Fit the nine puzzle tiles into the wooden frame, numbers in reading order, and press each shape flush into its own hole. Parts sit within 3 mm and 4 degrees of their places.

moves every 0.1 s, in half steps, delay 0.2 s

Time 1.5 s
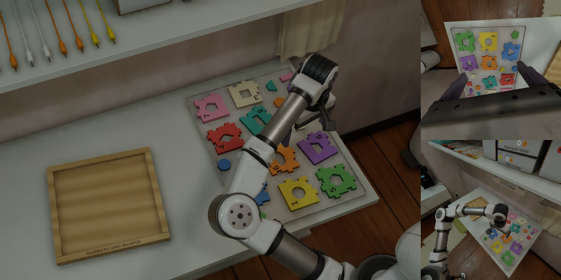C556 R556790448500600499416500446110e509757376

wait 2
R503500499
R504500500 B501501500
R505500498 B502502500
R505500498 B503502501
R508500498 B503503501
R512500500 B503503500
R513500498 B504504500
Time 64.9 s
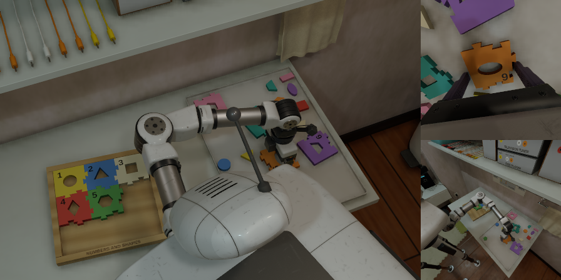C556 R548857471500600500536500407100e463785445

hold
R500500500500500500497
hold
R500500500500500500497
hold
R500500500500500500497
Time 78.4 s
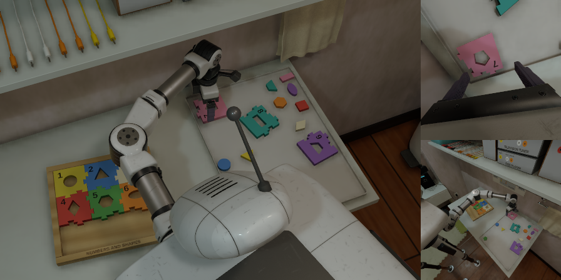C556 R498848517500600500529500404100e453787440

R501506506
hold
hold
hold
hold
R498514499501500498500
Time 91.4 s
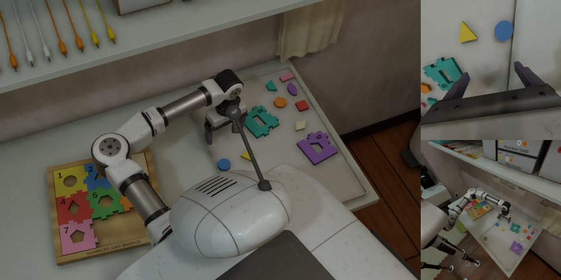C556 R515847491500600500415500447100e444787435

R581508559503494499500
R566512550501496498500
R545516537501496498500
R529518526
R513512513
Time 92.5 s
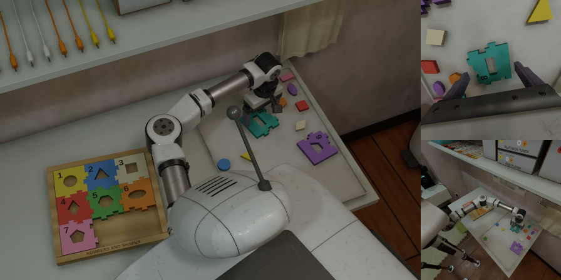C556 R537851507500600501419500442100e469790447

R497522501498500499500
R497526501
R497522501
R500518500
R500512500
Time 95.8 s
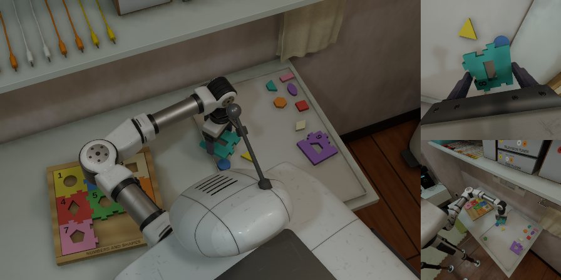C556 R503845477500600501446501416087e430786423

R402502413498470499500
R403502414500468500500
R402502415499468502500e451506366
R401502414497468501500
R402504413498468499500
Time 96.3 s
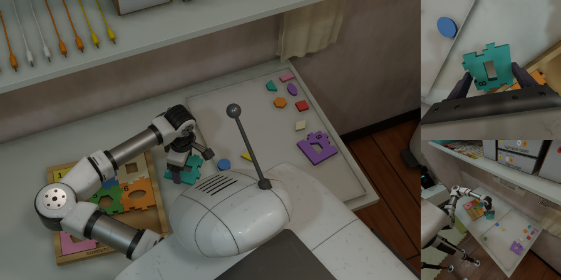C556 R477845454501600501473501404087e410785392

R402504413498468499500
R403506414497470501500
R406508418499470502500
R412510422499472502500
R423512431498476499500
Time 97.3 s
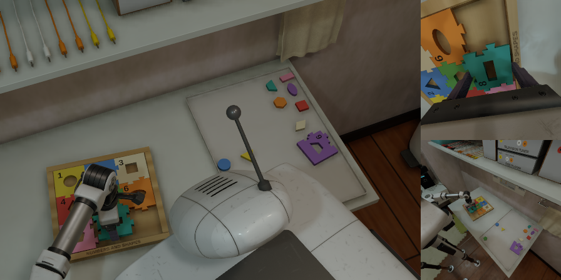C556 R432849415501600500522500402087e411789327

hold
hold
R499502502
R499504502
R499506502502500501500
R500506500
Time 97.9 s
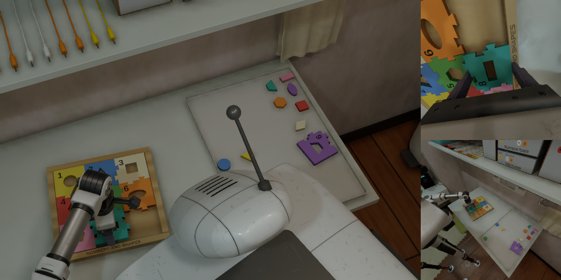C556 R430851413500600500524500403087e412789325

R498506499
R498506499
R500506500
hold
R500502500
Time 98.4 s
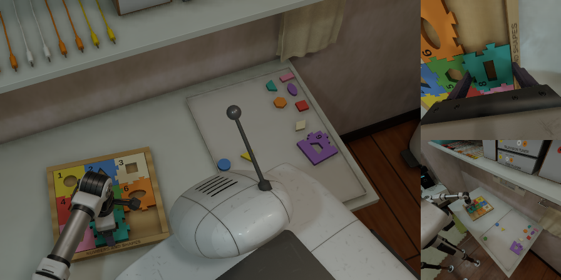C556 R430853413500600501524501403087e412790324

hold
hold
hold
R501500498
hold
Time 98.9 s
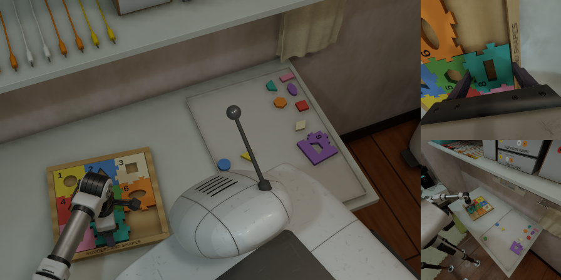C556 R430853413500600501524501403087e412790324

hold
hold
R498500499500502500509
hold
R500500500
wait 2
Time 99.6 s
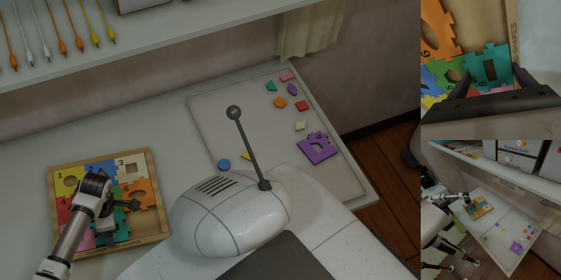C556 R430853413500600501523501403095e412790324

hold
R511488505500498500504e497500512
R525476514e492494523
R546476525500498500500e485490545
R566482538500496500500
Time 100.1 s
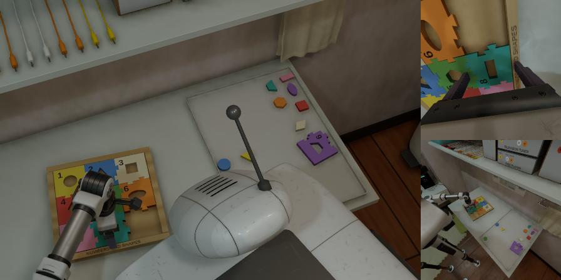C556 R431851414500600501524501403100e412790325

R587486549500494500500
R602490556500494500500
R611492560500494500500
R616494561501492498500
R617496559501492498500
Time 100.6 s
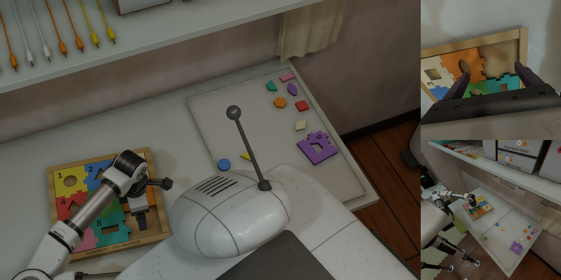C556 R453847425499600500528500404100e406787345

R616498561501494498500e519496655
R617498562501494498500e531498654
R618498560501492498500e546494649
R618500557501492498500e561492642
R619500556501494498500e572498635
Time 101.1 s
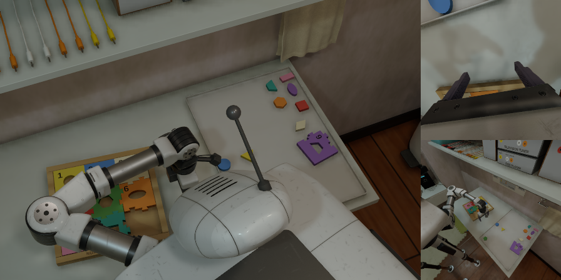C556 R487846443500600500536500407100e411783394

R621500557503494499500e585498626
R621500557503494499500e593498615
R620500554501494498500e598500602
R620498554501492498500e599502590
R621500552501492498500
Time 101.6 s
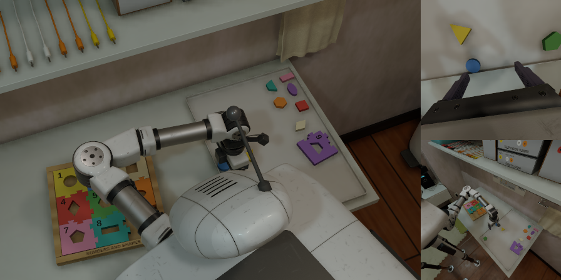C556 R519846458499600500541500409100e435782427

R621502552501494498500
R619504551501494498500
R619504548501494498500
R617506547501494498500
R611508546501494498500
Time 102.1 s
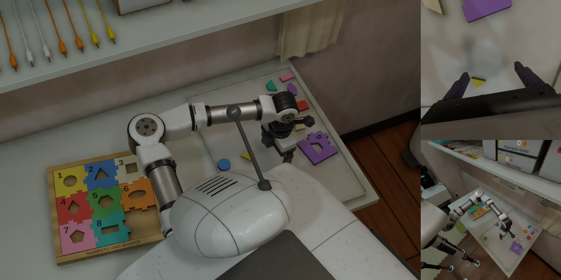C556 R548847470499600500547500412100e459783443

R595510538501494498500
R578512531
R556516524503496499500
R536518518
R515512510
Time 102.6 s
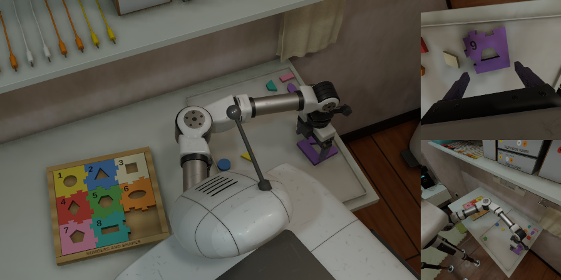C556 R575850479499600500551500414100e490786451

hold
hold
hold
hold
R500510500498500499500
R500518500
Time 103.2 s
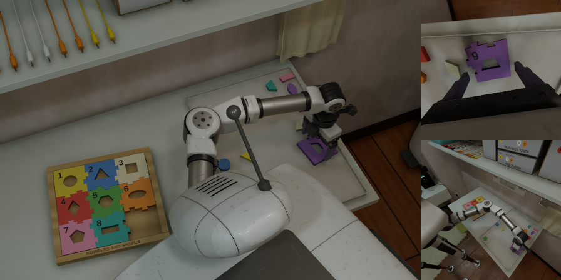C556 R577852481499600500552501414100e493787451

R499524502
R499522502
R500518500
R500512500
hold
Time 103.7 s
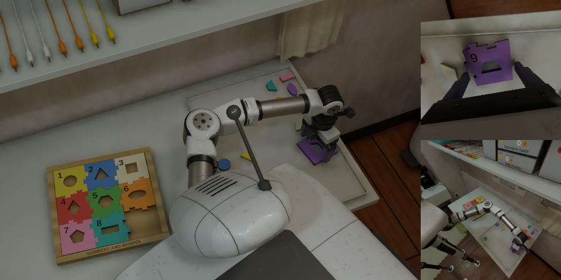C556 R577856481500600500552500414100e492789451

hold
hold
R500500500500500500497
R500500500500500500496
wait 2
R500500500500500500497
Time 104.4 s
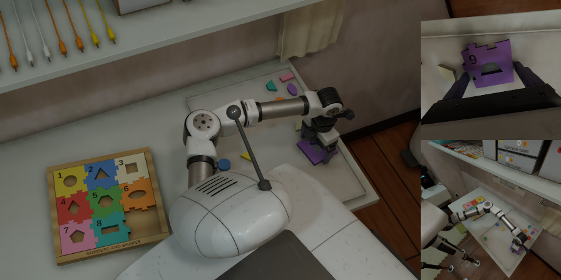C556 R577858481500600500552500414097e492790451

hold
R500500500500500500497
hold
R500500500500500500497
hold
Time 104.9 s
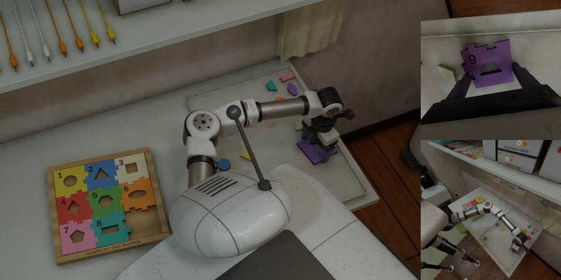C556 R577858481500600500552500414090e492790451

hold
hold
R500482500
R494464501
R471458505501494498500
R441462510500488500500
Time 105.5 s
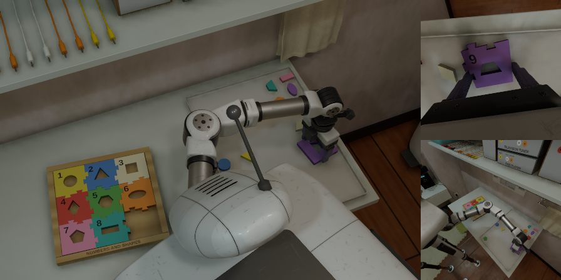C556 R577856481500600500552500414087e492789451

R409470512500482500500
R391478510500480500500
R379484507500476500500e395492475
R375490502497474501500e395496468
R373494494497474501500e391496458
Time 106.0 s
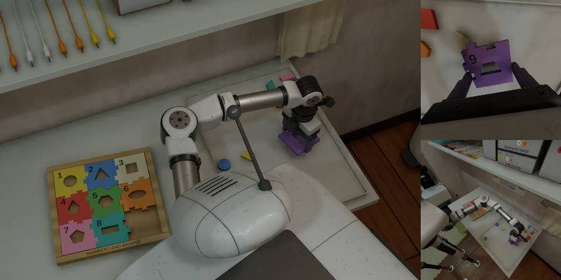C556 R559847483501600501561500421087e476784448

R373494487500474500500e394494450
R373496480500474500500
R374498473499474502500
R377500466499472502500
R380500458499472502500
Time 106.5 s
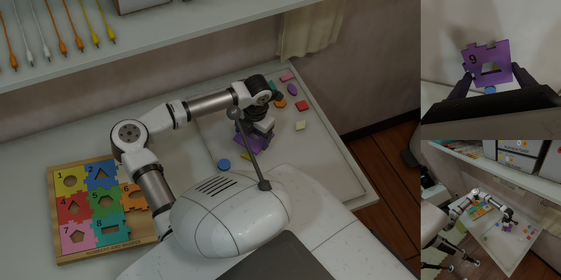C556 R522845480501600500580500440087e441782432

R381500449499470502500
R385500442497470501500
R390500434498470499500
R395502427500470500500
R400502419499468502500e441500378
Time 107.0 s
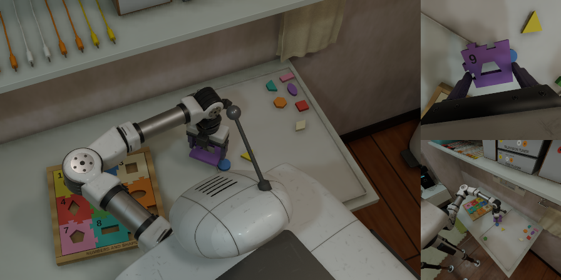C556 R494845469500600500592500461087e422780413

R407502411499466502500e451502373
R414504404497466501500
R422506400497466501500
R435508398499466502500
R446510399500468500500
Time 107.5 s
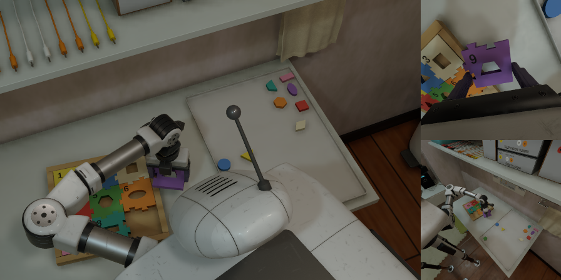C556 R468845446500600500600500491087e407780379

R459512409498472499500
R471514424497476501500
R483518446497482501500
R491518463500488500500
R496512481500494500500
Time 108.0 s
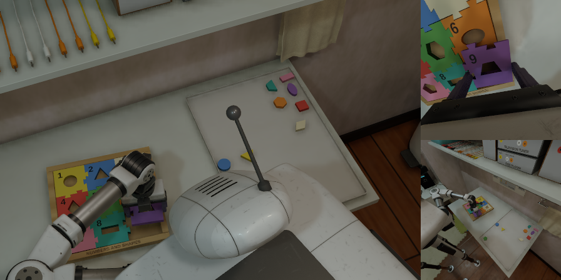C556 R455848422500600500598500518087e407780345

hold
hold
hold
R498504499
R498508496
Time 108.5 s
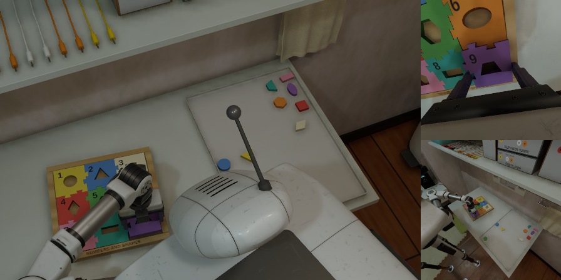C556 R453850417500600500597500524087e408781339

R498508496
R499506497
R500504500
R500506500
R500506500
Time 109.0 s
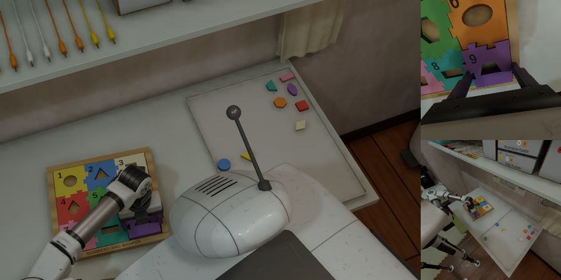C556 R453852416500600500597500524087e408782338

R500506500
hold
hold
hold
hold
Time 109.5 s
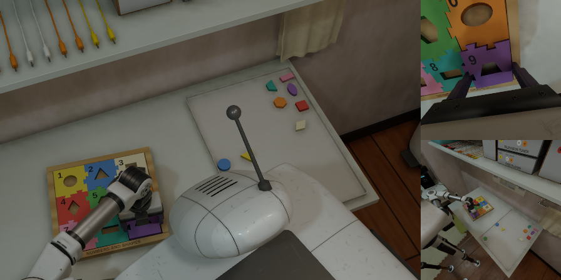C556 R453853416500600500597500524087e408782338

hold
hold
R502500501500500500508
hold
hold
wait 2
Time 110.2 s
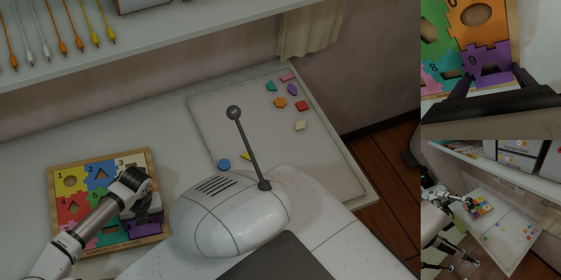C556 R453853416500600500597500524087e408782339

hold
hold
hold
R500486500
R501474498
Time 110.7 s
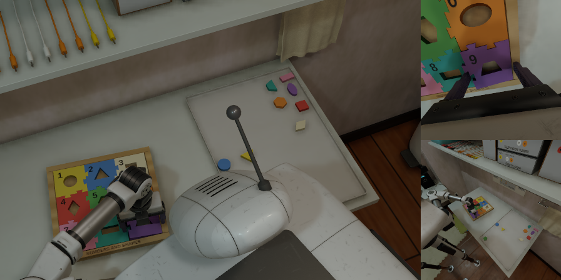C556 R453853416500600500597500524095e408782339

R501478498
hold
hold
hold
R498500503500500500461
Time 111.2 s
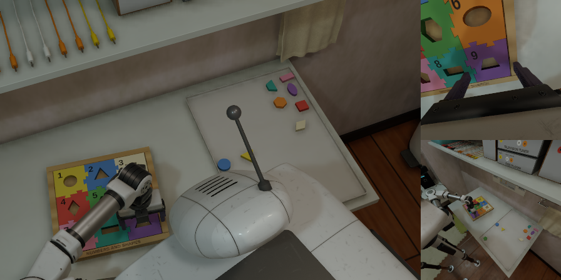C556 R453849416500600500597500524095e408780338

R498502506
R497502508e498508511
R496500509
R496500509
R497500508
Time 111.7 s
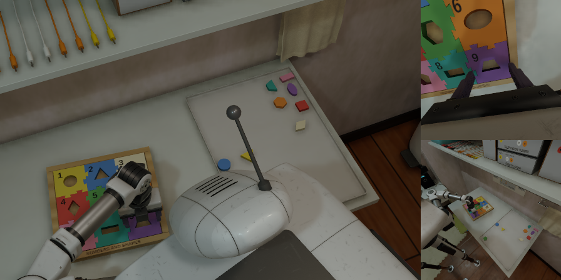C556 R453849417500600500597500524068e408781339

R498500506
R500502504
R500506504
R499510502
R500510500
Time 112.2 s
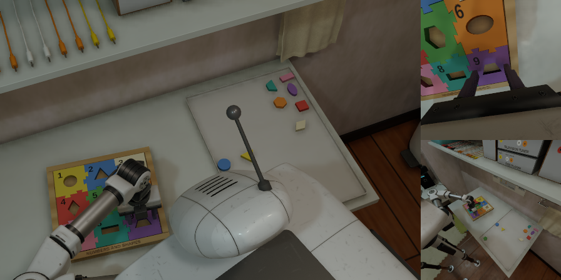C556 R452850419500600500597500524056e407781341

hold
R500502500
R500502500
R501502498500502500500
R501502498
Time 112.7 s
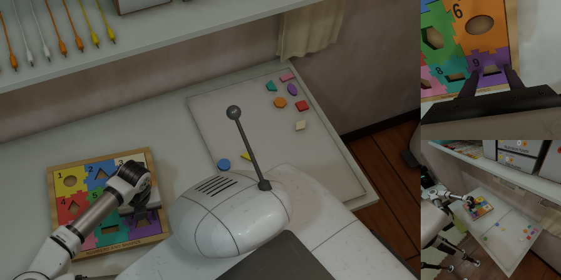C556 R452851419500600500597500524056e407782341

R500504500
R500508500
R498508499
R498508499
R497506501
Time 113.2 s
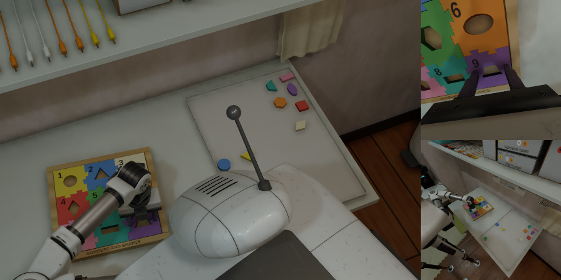C556 R452853419500600500597500523056e407783341

R497504501
hold
hold
R505488503500500500493
R512474510
R535468523500498500500
